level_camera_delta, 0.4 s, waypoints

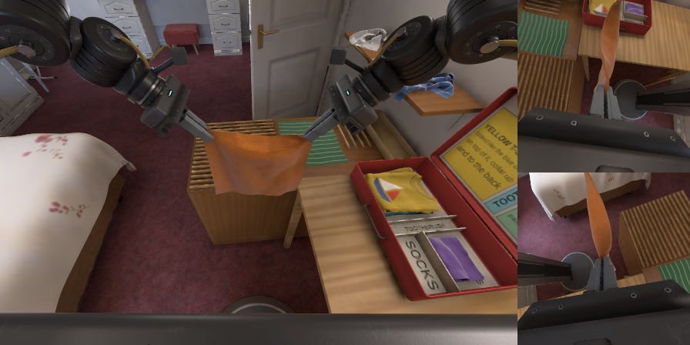R 116 301 344, -61 79 0, 0 0 100, 3. L -114 301 342, 62 79 0, 0 0 -100, 3. Base. Head 0 52. Camera 686, 0 79 62, 100 0 0

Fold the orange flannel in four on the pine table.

R500501503500500500501 L500501503500500500499 B472500498
